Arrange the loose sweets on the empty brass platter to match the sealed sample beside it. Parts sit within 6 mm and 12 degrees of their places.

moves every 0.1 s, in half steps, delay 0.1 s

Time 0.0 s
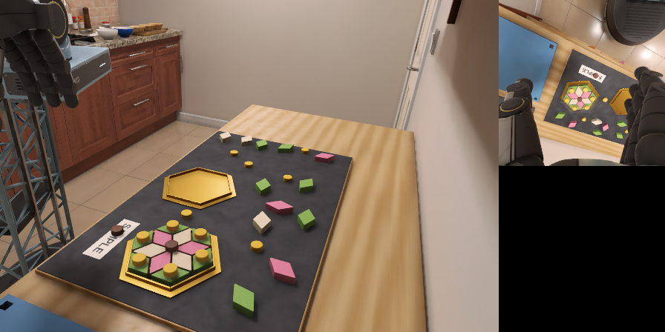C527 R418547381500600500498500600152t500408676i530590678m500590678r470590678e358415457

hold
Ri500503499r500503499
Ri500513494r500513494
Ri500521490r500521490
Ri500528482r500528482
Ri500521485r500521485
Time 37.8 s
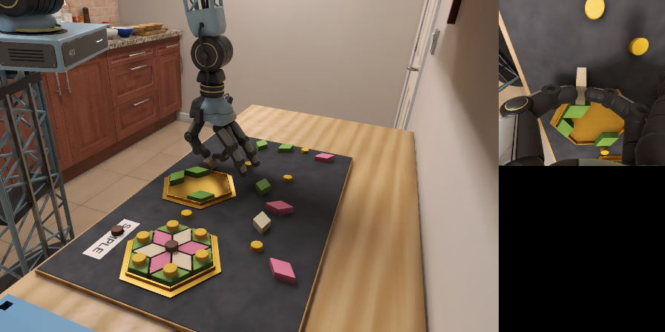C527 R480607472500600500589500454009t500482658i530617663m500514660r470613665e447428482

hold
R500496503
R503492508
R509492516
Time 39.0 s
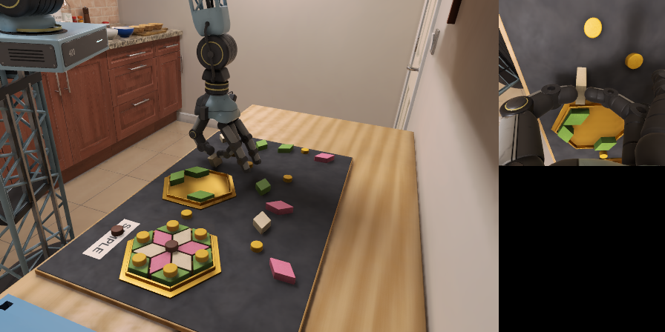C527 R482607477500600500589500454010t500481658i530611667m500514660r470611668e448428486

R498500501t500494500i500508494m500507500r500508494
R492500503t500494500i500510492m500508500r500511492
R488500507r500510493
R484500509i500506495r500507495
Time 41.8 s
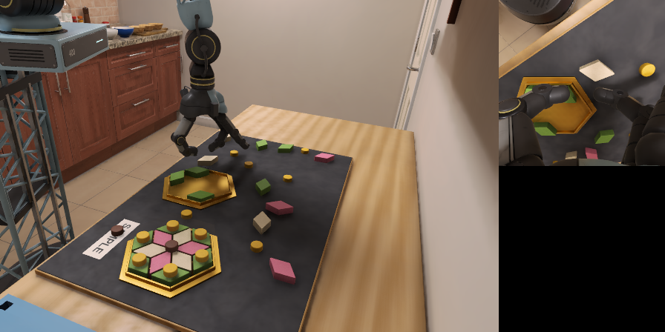C527 R474603471500600500577500564034t500470658i530624657m500527660r470618663e438424470

R496500481500426500500r500503497
R496500481500424500500r500503497
R493500480500424500500r500502498
R495502479500424500500r500503497
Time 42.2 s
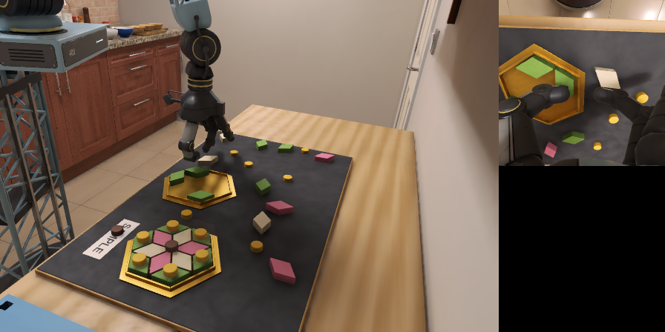C527 R473603467500600500532500595034t500470658i530624657m500527660r470621661e434425460

R496502481500426500500r500505496
R496502481500426500500
R494502482500428500500e471518440
R495502484502436499500e471518444
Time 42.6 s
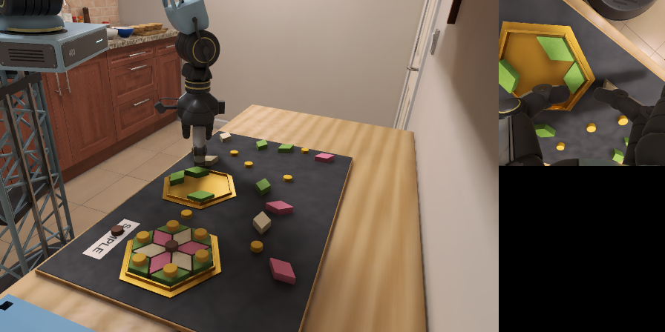C527 R472603463500600500477500597034t500470658i530624657m500527660r470622660e429427449

R498504487502452499500e482516461
R498504491500468500500
R499504498500484500500
R499502498
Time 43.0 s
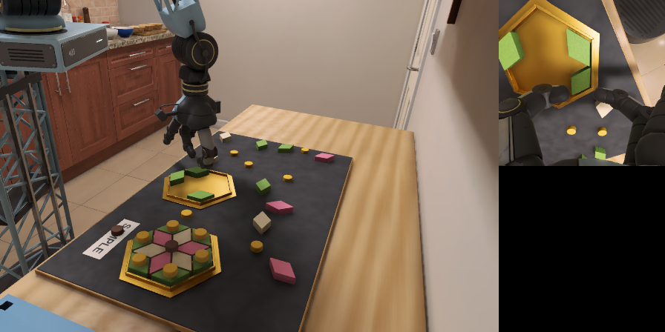C527 R471604460500600500443500582034t500470658i530624657m500527660r470623658e425430441

R500500500500500500500
R500500500
R500502500
R500516500
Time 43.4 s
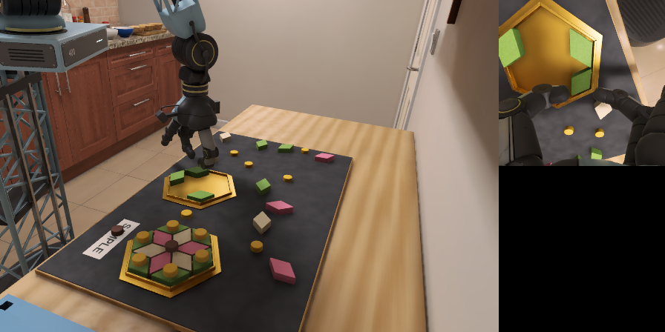C527 R471604460500600500441500581034t500470658i530624657m500527660r470623658e425431440

R500528500
R500530500
R500520500t500502500m500498500r500501499
R497512500t500505500m500495500
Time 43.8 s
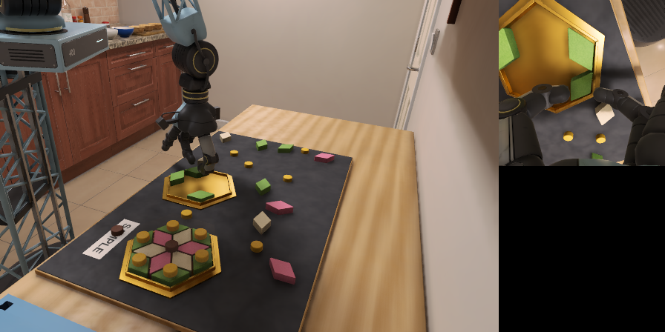C527 R471608460500600500441500581034t500470658i530624657m500527660r470623658e429434440

R500506500
Rm500495500r500502498
R500500500t500503500m500495500
Rt500499500i500498501m500497499r500501499
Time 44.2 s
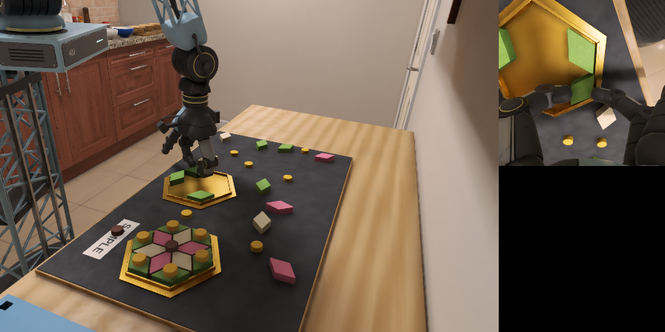C527 R471610460500600500441500581026t500474658i530624657m500524660r470622659e430435441

Rt500500499i500495504m500497498r500499501
Ri500493506r500497502
Rt500502499i500494505m500497499r500497503
Ri500493505r500497502
R500494500i500494504r500495504
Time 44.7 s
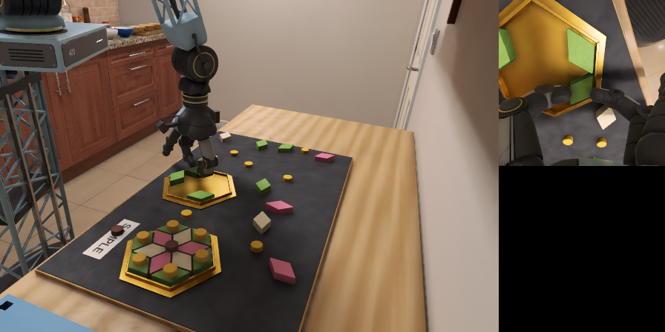C527 R471610460500600500441500581026t500473658i530618662m500522659r470619662e430435441

R500488500i500495504
R501474502i500497503r500495503
R501466502500498500500
R501472502500496500500
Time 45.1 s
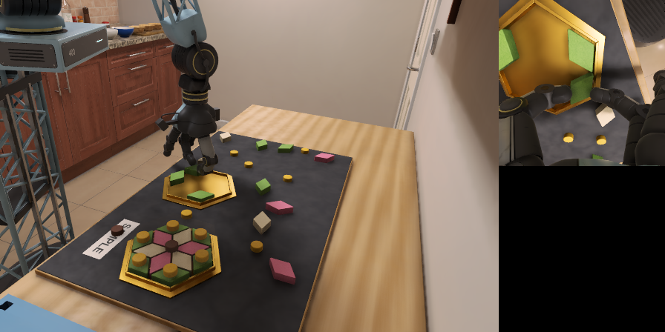C527 R471608460500600500441500581026t500473658i530613667m500522660r470614666e428433441

R501486502500496500500i500501499r500498501
R505496504500496500500i500503498
R505498504500496500500
R501500502500496500500i500501499
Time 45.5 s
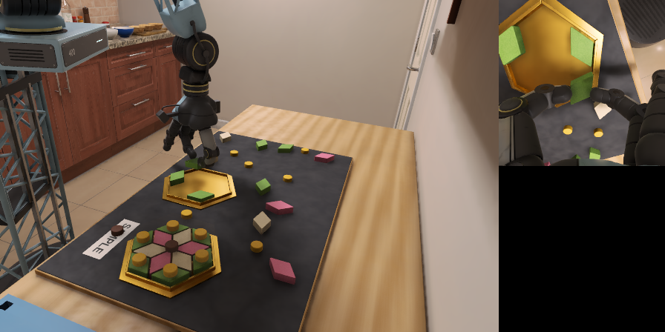C527 R472604461500600500439500579026t500473658i530612667m500522660r470611667e425431441

R500500500i500502498
hold
Ri500499500
R500502500t500503499i500496502
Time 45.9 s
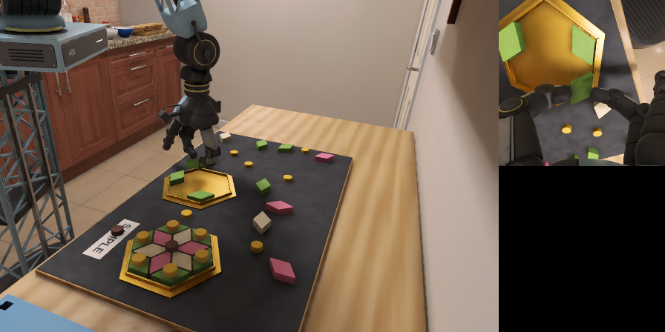C527 R472604461500600500438500578026t500473658i530615665m500522660r470611667e425431440

R500514500
R498526501
R500528503500498500500
R500522503t500502499i500500501
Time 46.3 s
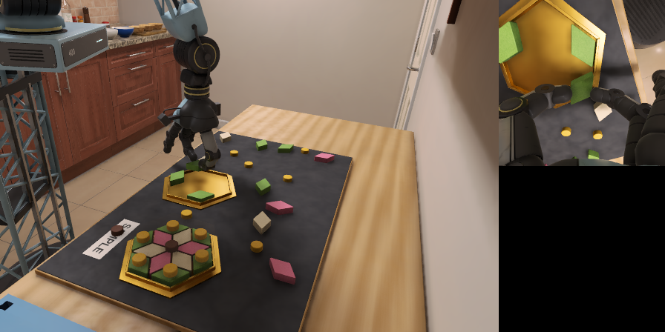C527 R472606461500600500438500578026t500474658i530611667m500522660r470611667e427433441

R500514503t500501500i500500501m500499500
R500508503t500499500i500499500m500501500
Ri500499500
Rt500498500m500502500
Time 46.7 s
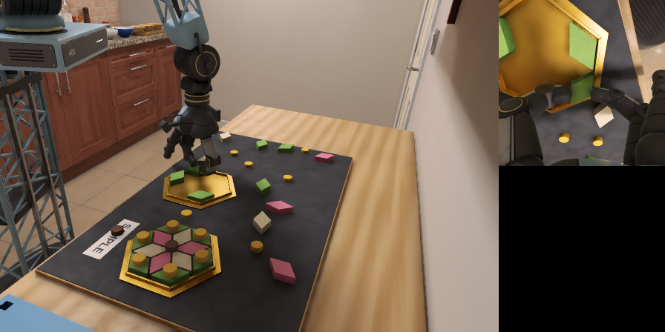C527 R472610461500600500437500578026t500473658i530611668m500522660r470611667e431435441

Rt500498500i500504498m500503500r500503498
Rt500497500i500509494m500504500r500508495
Rt500498500i500510493r500510493
Ri500509493r500510493
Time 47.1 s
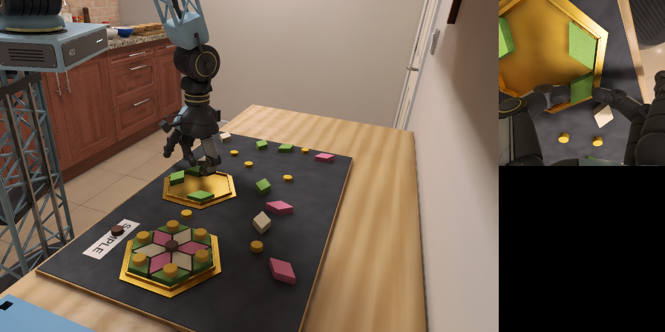C527 R472610461500600500437500578031t500471658i530616664m500526660r470616664e431435441

Ri500506495r500506495
R500490500i500504496r500504496
R500480503500498500500r500502498
R504474519500488500500r500502498
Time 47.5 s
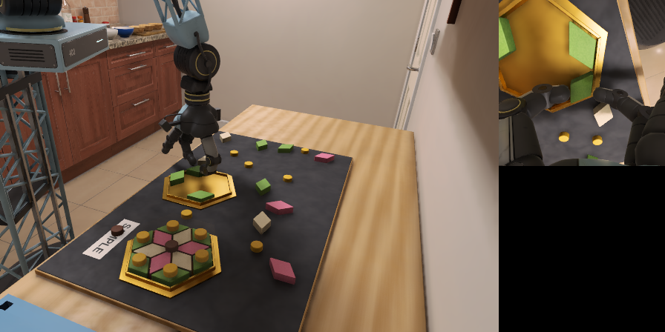C527 R472609461500600500437500578034t500470658i530623658m500527660r470623658e430434441

R508476541500474500500
R516482565500458500500e509496516
R519490580500450500500e520506517
R516500570500456500500
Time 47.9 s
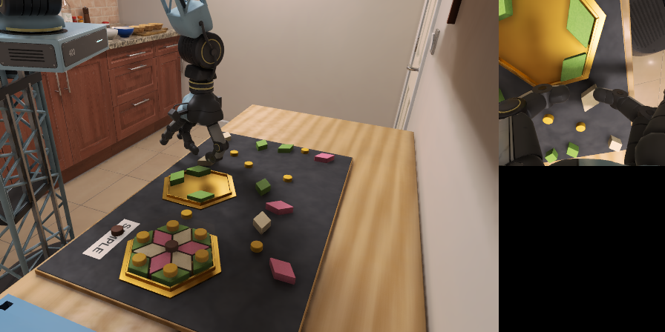C527 R474604471500600500422500562034t500470658i530624657m500527660r470624657e429432443

R513506548500470500500
R505504524500484500500
hold
R498500501
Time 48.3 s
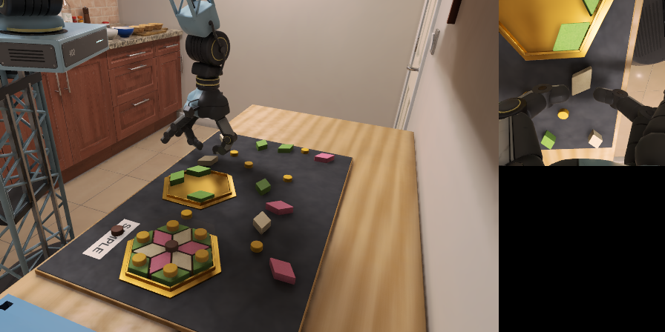C527 R476605480500600500411500546034t500470658i530624657m500527660r470624657e434434447

hold
R500504500
R500516500
R500528500
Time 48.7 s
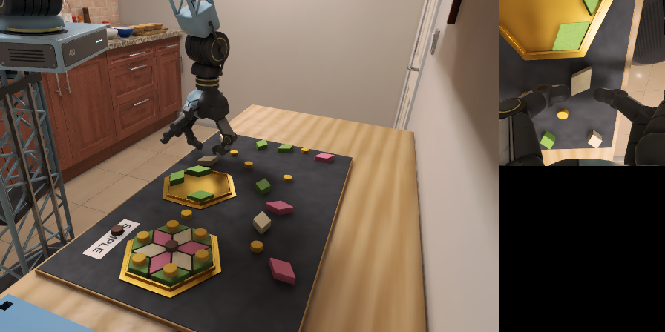C527 R476605480500600500411500546034t500470658i530624657m500527660r470625657e434434447

R500530500
R500522500t500502500m500498500
R500512500500502500500t500505500m500495500
R499506498t500505500
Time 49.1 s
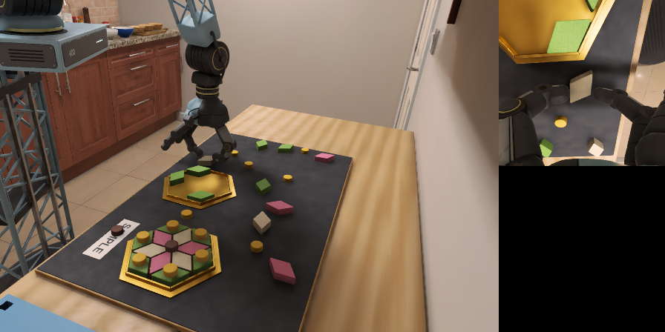C527 R476611480500600500411500546032t500471658i530624657m500526660r470625657e438437448

Rt500504500m500495500
Rt500499500m500499500
Rt500500499i500498502m500497498r500497503
R500502500i500496504m500497498r500494505
Rt500502499i500494505m500496498r500493506
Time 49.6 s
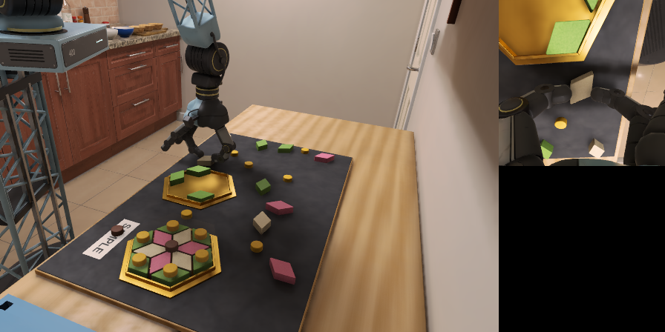C527 R476611480500600500412500547027t500473658i530624657m500523661r470624657e438438448

Ri500493506m500497499r500493506
Ri500492506r500492506
R500494500i500493505r500494504
R500486500i500494504r500497502
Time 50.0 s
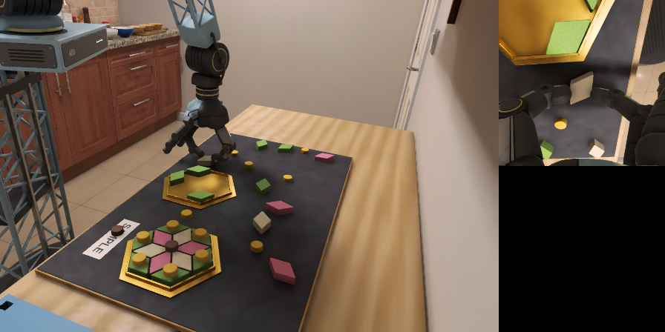C527 R476611480500600500412500547026t500473658i530617663m500522660r470616664e439438448

R500474500r500497502
R499464496
R493464478500508500500
R486470451500516500500
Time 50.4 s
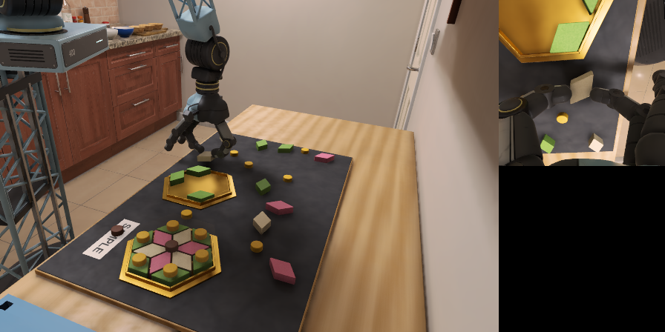C527 R476606480500600500412500547026t500473658i530611667m500522660r470612667e435434447

R474480415501528502500
R468488385503536500500e431490439
R464496377502540499500e432498438
R468502389500536500500e445502449
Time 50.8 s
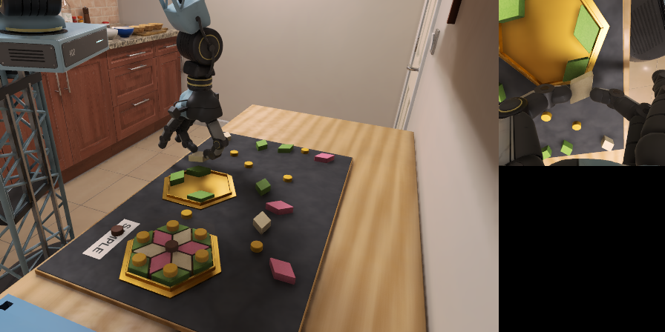C527 R472602464500600500422500562026t500473658i530611667m500522660r470611668e423430439

R477510418498528501500e467508465
R484514445498518501500
R491512472500510500500
hold
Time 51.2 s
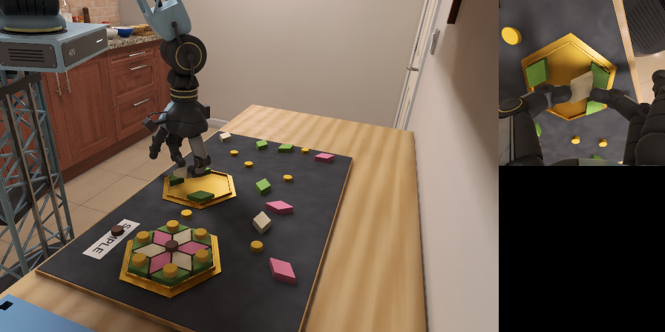C527 R466603445500600501436499577026t500473658i530611667m500522660r470611668e415432430

R500500500497500500500
R501498502
hold
hold
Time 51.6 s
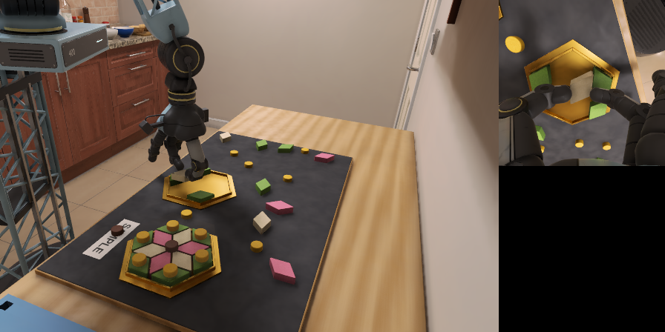C527 R466604444500600500437500578026t500473658i530611667m500522660r470611668e415432431

hold
R498506501
R498512501500502500500
R498516501
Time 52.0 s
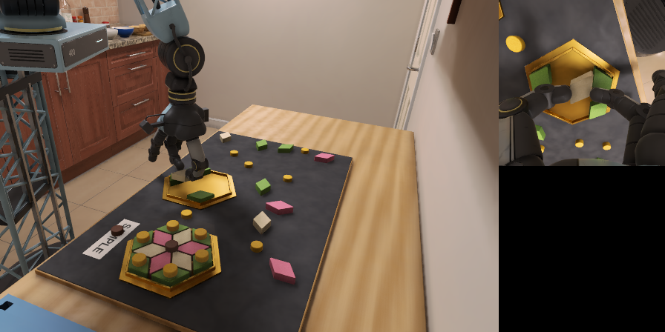C527 R466604444500600500437500578026t500473658i530611667m500522660r470611668e416432431

R500514500
R498514501
R497514502m500498500
R497510502t500501500m500499500
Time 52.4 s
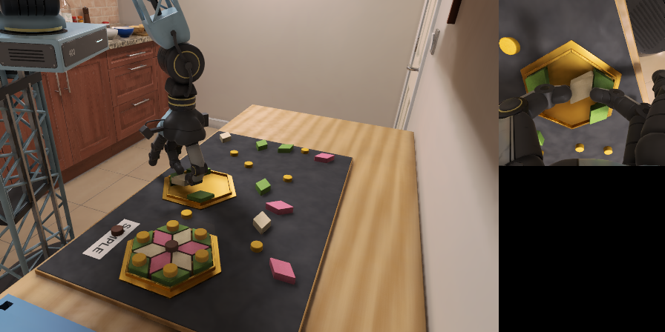C527 R466607444500600500438500578026t500473658i530611667m500522660r470611668e418434431

R498506501t500499500m500501500
hold
Rt500498500m500502500
Rt500496500i500505496m500505500r500506496
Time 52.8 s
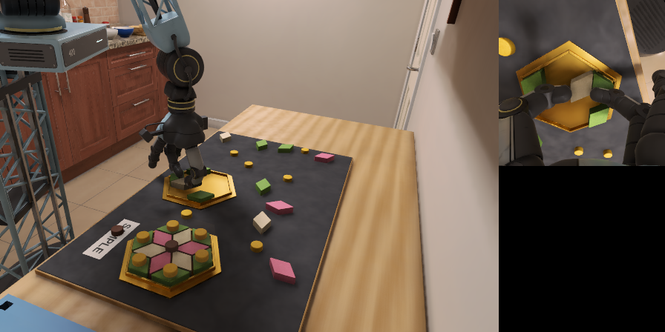C527 R465609445500600500438500578026t500473658i530611667m500522660r470611668e420435431

Rt500498500i500509493r500510493
Ri500510492r500511492
Ri500508494r500508493
R500498500r500505496
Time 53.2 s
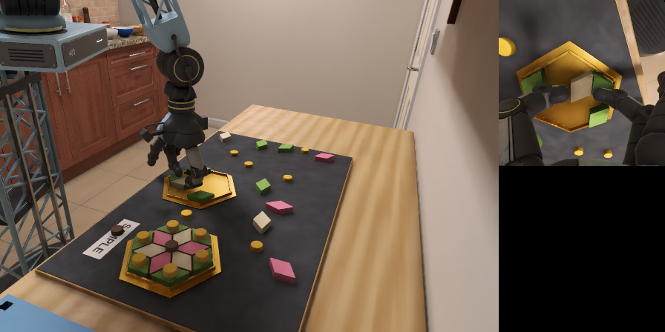C527 R465609445500600500438500578033t500470658i530618662m500527660r470619662e420435431

R500488500i500504498r500504496
R502478496
R514474482502508499500i500501499r500505496
R532474462502516499500
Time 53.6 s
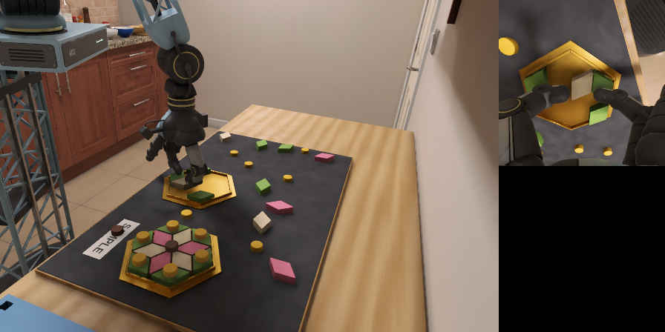C527 R466607444500600500438500578034t500470658i530625657m500527660r470621660e418433431

R554478431501528502500i500501499
R571484411501538502500i500504496r500501499
R580488399500542500500
R580492396499542498500i500504496
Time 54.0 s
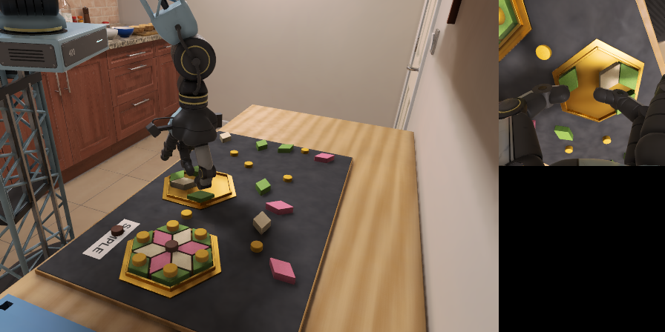C527 R476602432500600501453499589034t500470658i530622660m500527660r470625657e413436425

R579494398499542498500
R579496398500542500500i500504496e518550474
R580498396498544501500e525556477
R581502398497542500500
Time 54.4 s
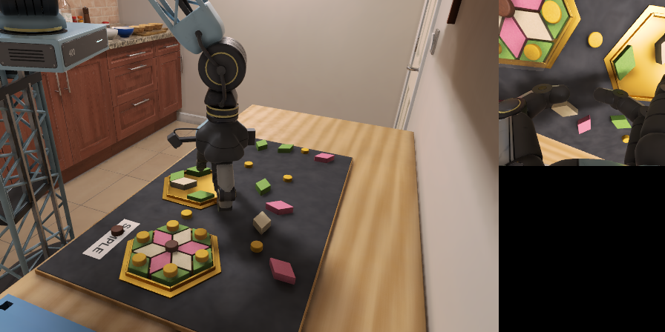C527 R492600410500600502483498598034t500470658i530622659m500527660r470625657e415446418

R583504400497542500500
R580506399497542500500
R575510403497540500500
R568514413496536498500
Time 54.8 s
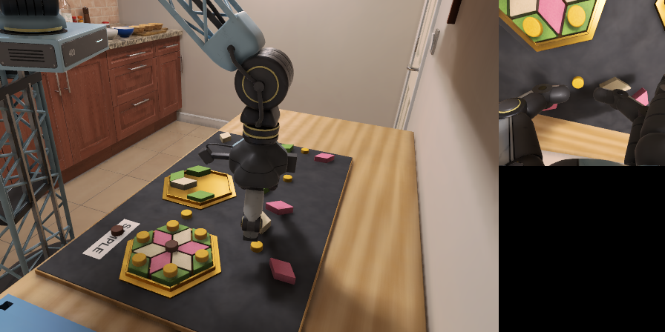C527 R509601389499600502514498599034t500470658i530622659m500527660r470625657e423460415

R551518435496528498500
R534522455497518500500
R516516478497508500500
hold
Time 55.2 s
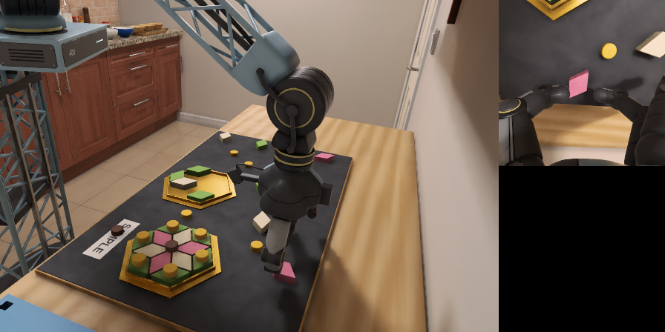C527 R520604375499600502534499594034t500470658i530622659m500527660r470625657e431475414

R501498502
R500498500499500498500
R500504500
R498514501
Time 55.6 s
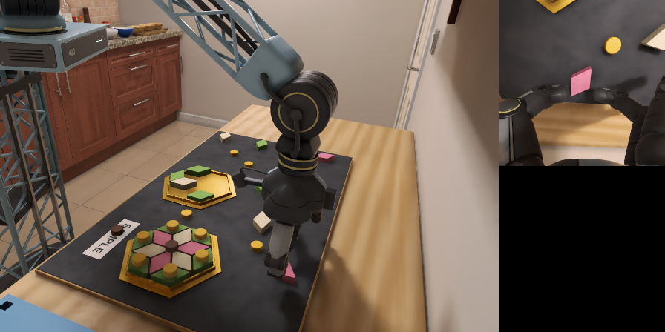C527 R521605374500600501535500594034t500470658i530622659m500527660r470625657e432475414

R500524503
R500526503
R500520500t500502500i500503497m500498500
R500510500499500498500t500505500m500495500
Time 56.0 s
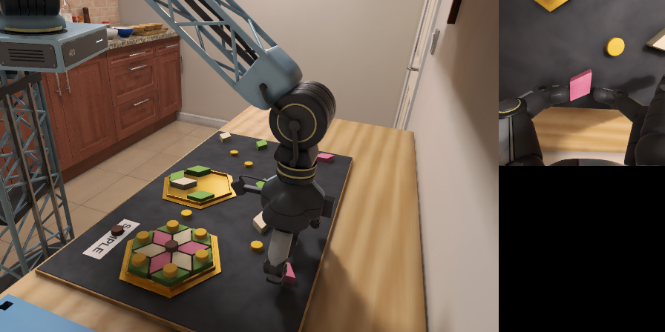C527 R521609374500600501535499594034t500470658i530622659m500527660r470625657e432478414

R500506500
Rt500504500i500503497m500495500
Rt500498500m500495500
Rt500499499i500503497m500498499r500499501
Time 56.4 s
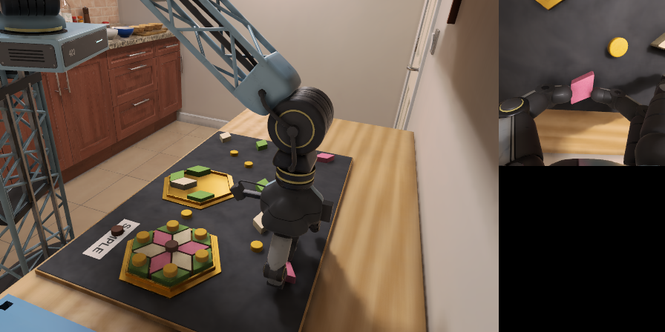C527 R521611374501600500535500594026t500474658i530621660m500523660r470625657e432479414

Rt500500499i500500499m500497498r500495504
Rt500503499i500499501m500497499r500493506
Ri500498501r500493506
Rm500498500r500492506
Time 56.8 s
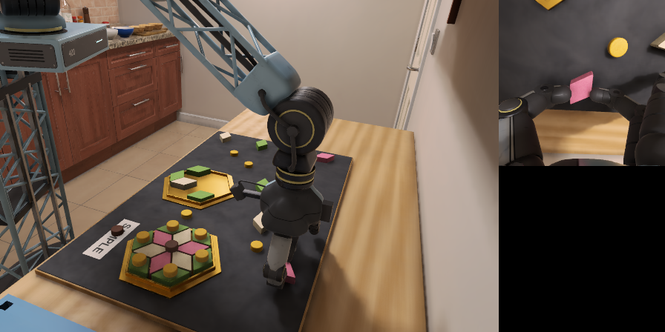C527 R521611374501600500535500594026t500473658i530618663m500522660r470620661e432479414

R498496501i500499500r500495504
R498488501i500495504
R496474505i500494505m500497499r500497502
R494462512
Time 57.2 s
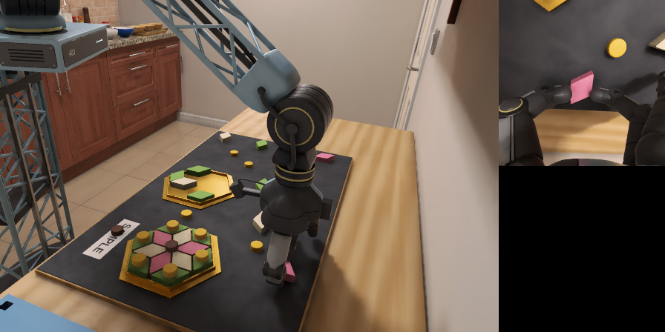C527 R521609374500600500535500594026t500473658i530615664m500522660r470614666e432478414

R485460523i500498501r500498501
R474466539i500501499r500498501e479448505
R455474568e471428511
R438480598i500499501e469412522
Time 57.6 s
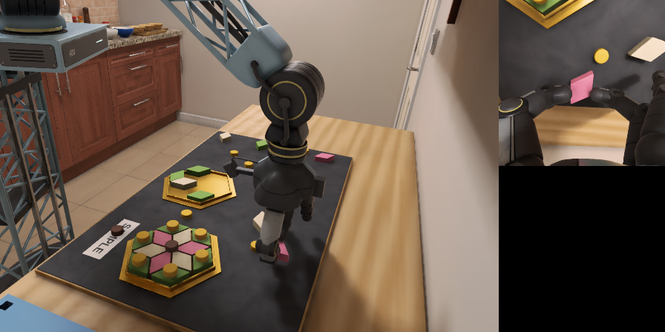C527 R517602380501600500535500594026t500473658i530612667m500522660r470611667e429468415

R428484615e474408532
R425486617e477414537
R425490614i500500499e482422540
R425494614501502502500e488430544
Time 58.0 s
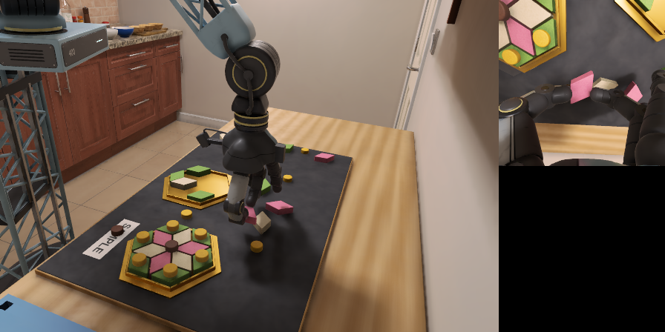C527 R502599403501600499535500594026t500473658i530611668m500522660r470610668e423450422

R426498616e493438548
R426500616i500499500e498442551
R425502614e504448556
R427504613e509454560
